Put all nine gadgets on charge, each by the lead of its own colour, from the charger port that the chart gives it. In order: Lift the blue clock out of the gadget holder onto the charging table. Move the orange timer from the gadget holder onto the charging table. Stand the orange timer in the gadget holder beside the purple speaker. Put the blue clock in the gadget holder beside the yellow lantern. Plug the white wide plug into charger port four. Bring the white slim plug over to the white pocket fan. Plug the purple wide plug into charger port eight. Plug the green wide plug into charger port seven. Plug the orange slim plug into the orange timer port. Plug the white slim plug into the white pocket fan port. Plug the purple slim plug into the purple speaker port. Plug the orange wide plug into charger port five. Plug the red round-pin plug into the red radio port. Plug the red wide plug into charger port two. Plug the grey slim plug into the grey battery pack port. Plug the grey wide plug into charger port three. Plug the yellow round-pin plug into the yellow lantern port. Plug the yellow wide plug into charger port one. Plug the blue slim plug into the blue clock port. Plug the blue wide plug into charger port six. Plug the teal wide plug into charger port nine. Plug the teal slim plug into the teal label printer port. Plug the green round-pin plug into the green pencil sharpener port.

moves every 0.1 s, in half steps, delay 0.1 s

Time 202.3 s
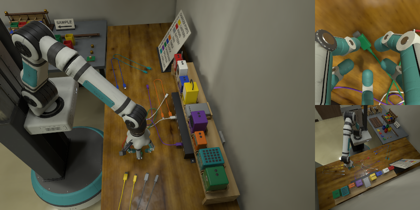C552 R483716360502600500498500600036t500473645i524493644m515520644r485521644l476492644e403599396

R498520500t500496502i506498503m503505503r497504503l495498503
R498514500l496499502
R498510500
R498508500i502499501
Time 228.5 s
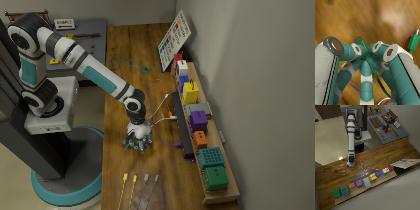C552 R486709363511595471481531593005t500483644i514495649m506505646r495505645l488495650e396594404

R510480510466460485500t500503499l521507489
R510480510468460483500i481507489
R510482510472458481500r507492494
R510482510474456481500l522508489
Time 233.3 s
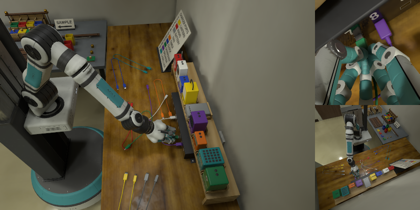C552 R519718377566574513427568488000t500488643i514495651m505503650r494502646l488494653e408601396

R500502502
R500502502
R502502502
R502500500
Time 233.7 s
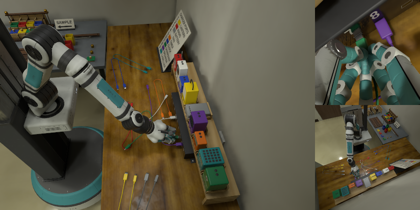C552 R519718378566574512427568488000t500488643i514495651m505503650r494502646l488494653e409601396

R502498498
R504496498
R506496500
hold
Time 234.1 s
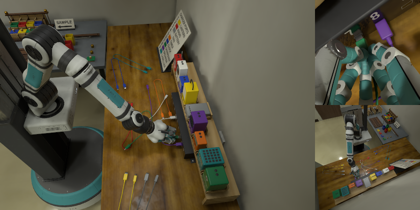C552 R519718378566574513427567488000t500488643i514496651m504504650r494502646l488494653e409601396

hold
hold
R506496498t500503499i475508485m486483488r512489490l529511484
R508496498t500504498i474508484m486482487r513488489l530512483
R510496500i473508484
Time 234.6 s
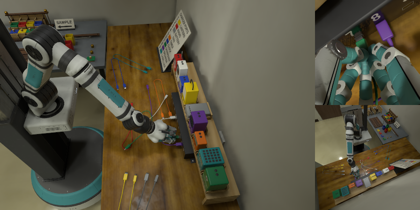C552 R519718377566574513427567488000t500489642i514496650m504504650r494503646l488495653e409602396

Ri473508485m485482486r513487489l531511482
R512498500
R514496500r513487489
R514496502
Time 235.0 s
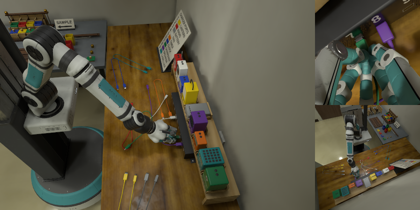C552 R520718377566574513427567488000t500491641i514497651m505505650r495504647l488496653e409602396

R514496502
R512498500
R512496500
hold
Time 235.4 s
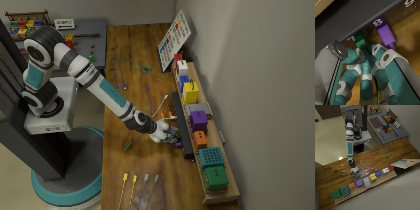C552 R521718378566574513427567488000t500491641i514497651m505505650r495503647l488496653e410602396

hold
hold
R506496500
R500496500
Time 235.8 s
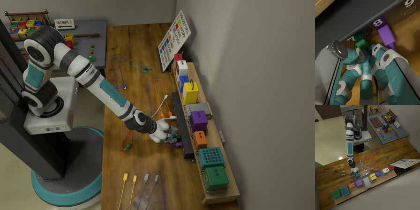C552 R521718378566574512427567488000t500491641i514497652m505504650r495503647l488496653e410602396

R496496500
R496496500
R496498500m484482486
R494498500i472509483
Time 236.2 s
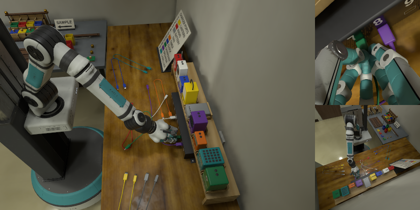C552 R521718378566574512427567488000t500490642i514496652m505504650r495503647l488495653e409602396

hold
hold
R498496500
R500496500t500502499m484483487l530511483
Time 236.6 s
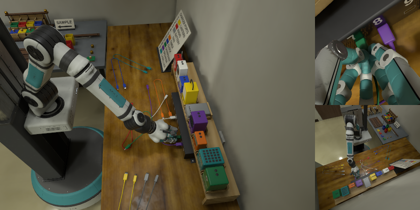C552 R521718378566574513427567488000t500490642i514496652m505503650r495502647l488495653e409602396

Rt500499501i480506488m489490492r507494493l521509488
R500498500t500492503i495501493m501506499r499506498l502502496
Rt500489505i507498496m507512498r493515500l491498496
Rt500489504i508498495m510515496r493515500l491498493
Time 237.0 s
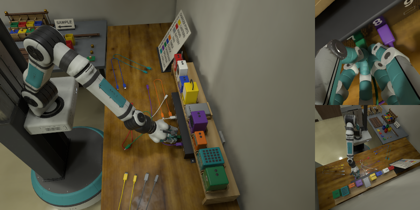C552 R521718378566574513427568488008t500484644i515495649m505506649r492507646l486495651e410602396

Ri508497496m511516495r494513500l490497493
Ri504498499m506509499r497506501l494499498
Rr499502500l498500500
Rt500498500i502499501m502503501r499501500l499500501
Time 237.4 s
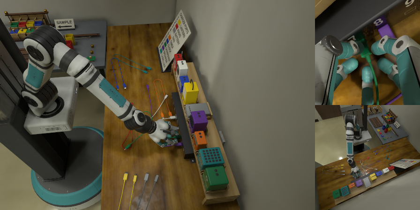C552 R521718378566574513427568488030t500478647i522493646m514519646r487519646l478493646e409602396

R498494500i501500501m501503501r499501500
R498490500t500498500i502500501m502503501l498499501
R494482498
R488474498t500498500i502499500m502503501r498502500l498499500
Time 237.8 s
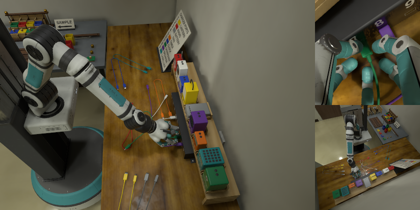C552 R521716378566574513427568488034t500475647i523493647m516522646r486520646l477492647e408601396

R482464498t500498500i502499500l498499500
R482458498t500498500m500501500
R488470498m499499500
hold
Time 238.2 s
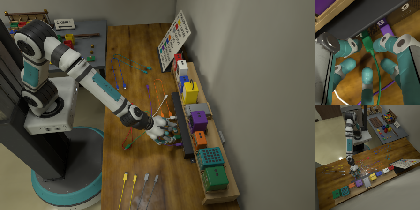C552 R517708377567574512427568488038t500473647i525492647m516523647r484521646l475492647e402598398

hold
hold
hold
hold
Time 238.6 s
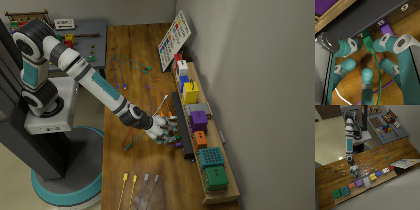C552 R518709377566574513427568488038t500473647i525492647m516522647r484521646l475492647e402598398

hold
hold
hold
R482484506500506498500t500497500i504499500m502502500r498503500l496499500
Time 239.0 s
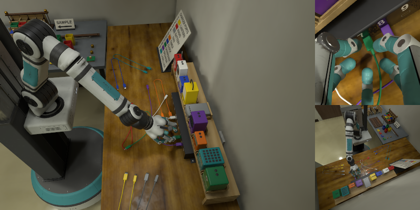C552 R518709377566574513427568488038t500473647i525492647m516522647r484521646l475492647e402598398

R466468513502514496500t500493500i507498500m504505500r496506500l493498500
R455456521502532492500
R457458525504546490500
R469470523504538494500
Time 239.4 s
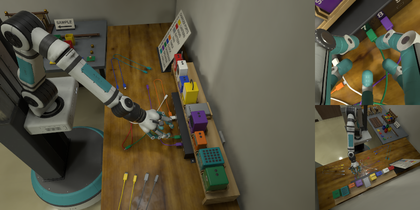C552 R510700381572570499430572506050t500467647i532490647m519527647r481527646l468490647e389592405

R484486516502522498500
R494494510502514498500
R496494510502512498500
R492496514502512500500
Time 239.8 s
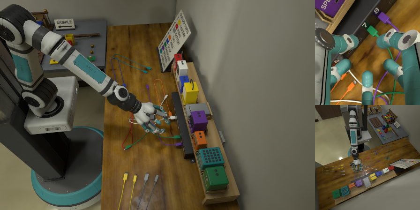C552 R507698384572569490433572517051t500466647i532490647m519527647r480527646l468490647e385591408

R492496514502514502500
R496490512502514500500
R498488510502514496500
R496492512502514496500
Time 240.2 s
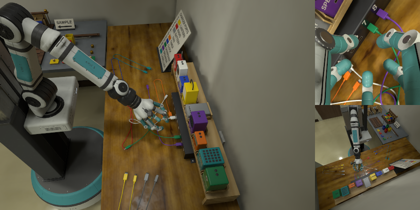C552 R506697386570569484435572525051t500466647i532490647m519527647r480527646l468490647e383591409

R495494526504526496500
R499490542508544496500
R503490548512548502500
R505494542514544508500
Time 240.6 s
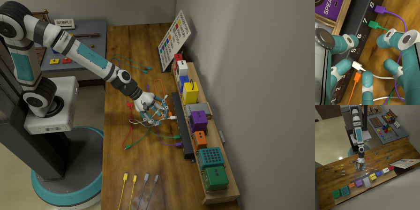C552 R506695394565570469446571546051t500466647i532490647m520527647r480527646l468490647e384591412

R509498538518544514500
R511500538524544519500
R511502538529544525500
R511504538535544527500
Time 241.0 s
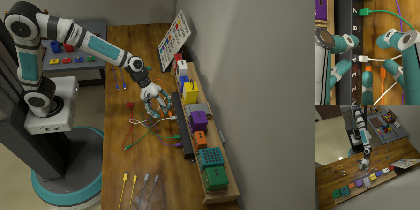C552 R508695402542583464457554573051t500466647i532490647m520527647r480527646l468490647e393593415

R509506538541540529500
R509510534545536531500
R509518532547532531500
R507528530549528531500
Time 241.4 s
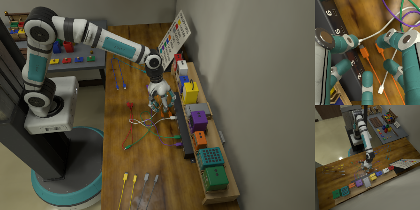C552 R509699412513598485473518594051t500466647i532490647m520527647r480527646l468490647e406599415

R503532524541520525500
R502536518528512517500
R498526510514506508500
hold
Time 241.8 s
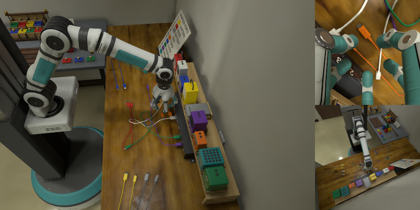C552 R509706417499600507482493598051t500466647i532490647m520527647r480527646l468490647e416604412

hold
hold
hold
hold
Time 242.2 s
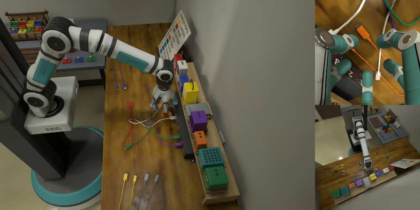C552 R509706417499600507482493598051t500466647i532490647m520527647r480527646l468490647e416604412

hold
R500498498
hold
hold
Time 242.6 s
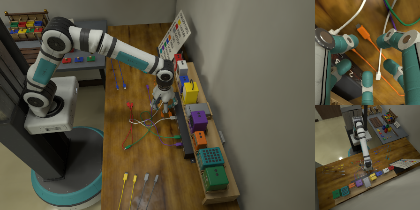C552 R509706417499600507482493598051t500466647i532490647m520527647r480527646l468490647e416604412

R498500498
hold
Rt500501500i499500500m499499500l501500500
R496514496498498502500t500504500i495501500m497496500r502497500l504501500
